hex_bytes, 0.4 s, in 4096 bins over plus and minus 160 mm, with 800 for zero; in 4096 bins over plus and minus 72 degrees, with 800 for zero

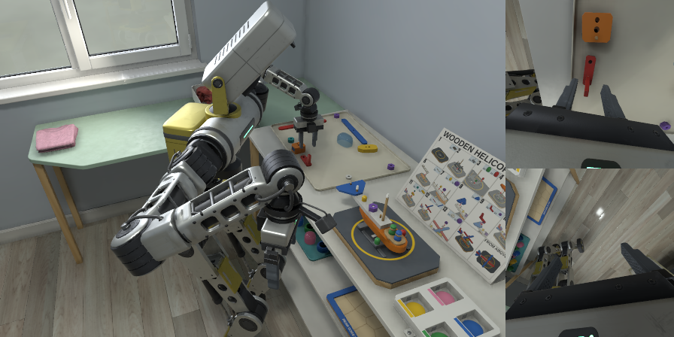R 34 577 524, 0 100 0, -34 0 -94, 110. L 191 826 1368, 0 100 0, 98 0 20, 44. Base. Camera 917, -2 57 82, 100 4 0

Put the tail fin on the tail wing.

8008008008008008000008277DB82080980779A9A2800800800
